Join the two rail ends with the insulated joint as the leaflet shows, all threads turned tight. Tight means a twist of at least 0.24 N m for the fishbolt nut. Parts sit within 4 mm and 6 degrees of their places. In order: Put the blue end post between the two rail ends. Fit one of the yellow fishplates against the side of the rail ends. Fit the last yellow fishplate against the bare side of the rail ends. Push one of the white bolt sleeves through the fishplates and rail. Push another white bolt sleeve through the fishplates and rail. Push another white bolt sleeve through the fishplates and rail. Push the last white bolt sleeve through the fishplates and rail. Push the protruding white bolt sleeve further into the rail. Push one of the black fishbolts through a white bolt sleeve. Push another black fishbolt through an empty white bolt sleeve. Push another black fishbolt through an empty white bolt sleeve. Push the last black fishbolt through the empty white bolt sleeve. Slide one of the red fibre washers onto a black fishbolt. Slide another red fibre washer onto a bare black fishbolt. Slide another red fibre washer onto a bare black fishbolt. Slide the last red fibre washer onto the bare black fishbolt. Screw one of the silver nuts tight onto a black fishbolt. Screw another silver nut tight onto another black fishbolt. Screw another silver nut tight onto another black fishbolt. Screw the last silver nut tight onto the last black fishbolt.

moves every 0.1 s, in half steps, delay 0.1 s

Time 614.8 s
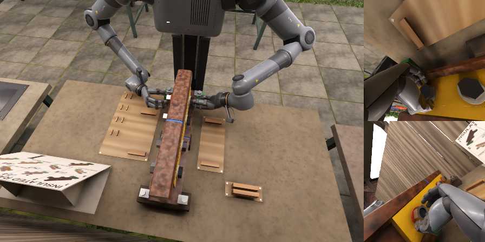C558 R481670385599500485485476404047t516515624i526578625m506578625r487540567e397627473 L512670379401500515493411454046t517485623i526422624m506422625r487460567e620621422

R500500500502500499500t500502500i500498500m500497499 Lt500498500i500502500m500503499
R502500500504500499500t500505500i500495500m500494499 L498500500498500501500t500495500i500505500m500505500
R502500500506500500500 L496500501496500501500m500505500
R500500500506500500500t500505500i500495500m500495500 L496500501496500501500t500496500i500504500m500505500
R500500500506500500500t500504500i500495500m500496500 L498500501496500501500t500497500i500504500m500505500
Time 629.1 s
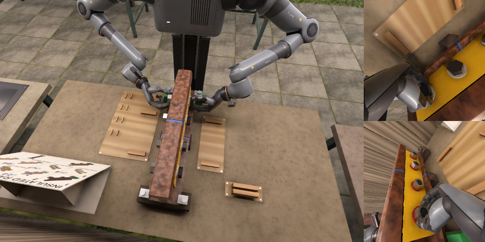C558 R483670384599499485488562422030t516523623i526570624m506569624r487540561e391617477 L511669379401501516501401512029t518477624i525434624m506430625r487459560e624617432

R500504498596500487500i499486496 L494504499428500515500e495508552
R500504498592498486500r500501498 L496506499432500516500r500499498
R500504498583498488500 L496506499437500513500
R500502498571498489500 L494506499446498511500
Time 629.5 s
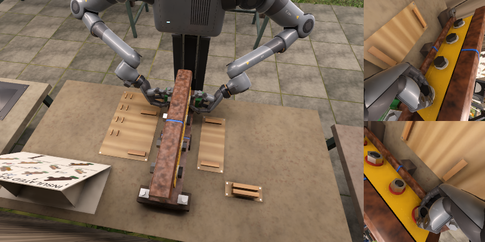C558 R483670384599500484497598481030t516523623i526569624m506569624r487541558e387614467 L511669379401501516509420560029t518477624i525435624m506430625r487458558e624617442

R500502498543498494500r500501499 L496506499467498506500
R500502498517498498500 L496506499487500503500t498468488i499512496m500514494r500499500
hold
hold
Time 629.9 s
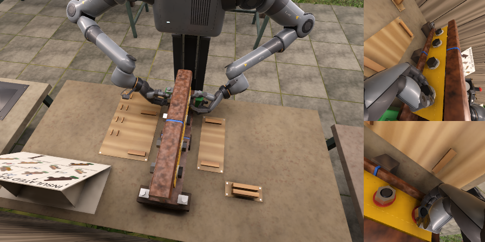C558 R483670384599501485502599516030t515523623i526569624m506569624r486542557e386615459 L511669379401500515512439578029t521478624i525436624m506431625r486458556e625617442

R500502500522500495500 L496504499483500502500t496467489i499511497
R500502500545500493500 L496504501466500506500
R500502500554500491500 L494504500459502506500
R500502500551500492500 L494502499459502506500
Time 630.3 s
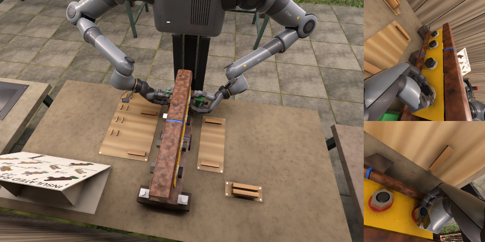C558 R483671384599501485504595531030t514523623i526569624m506570624r486543557e387616456 L511669379401500515513448585029t522478624i525435624m506431624r486457556e626616439

R500500502533500494500t509530490 L496506501474500504500t494468489m500513495
R499502498513500497500
hold
hold
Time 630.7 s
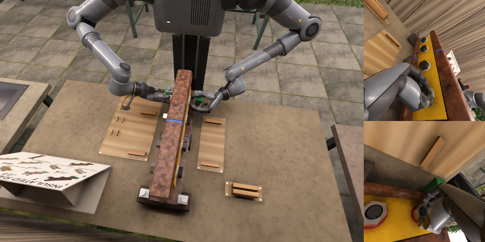C558 R483670385599500485508584553028t514523623i525568624m506567623r486543557e388618452 L511668379401499515515465593027t521477623i525437624m506431624r486457556e626614433

R497504495506500500500 L497514503494500499500
R497504495515500498500 L497514503488500499500
R497504495519500499500t510530490m500488496 L498514501486500498500t494469489
R497504495517500498500 L498514501488500499500t500469490i499512496
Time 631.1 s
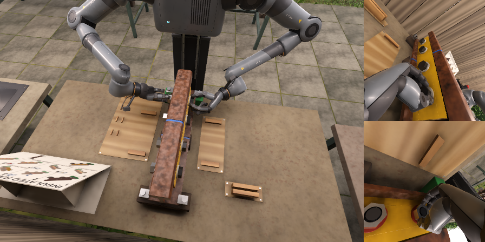C558 R483670385599500485509581558027t513524623i525568624m506567623r486543557e388618451 L511667379401499515515470594027t520477623i525437624m506430624r486457556e626614433

R497506495511500499500 L498514501492500500500
hold
R498506493502502500500 L496514501
Rt512530490m500490496
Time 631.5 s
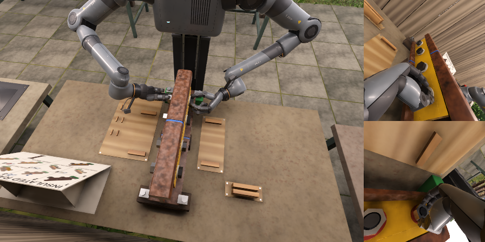C558 R483670385599500486509576564027t513524623i525568624m506566623r486543557e388619449 L511667379401499515515476596026t522476624i525437624m506430624r486457556e626615432

R497506495504502501500
R498506493511500499500
R498506493519500497500
R498506493523502498500t513530489i499486496
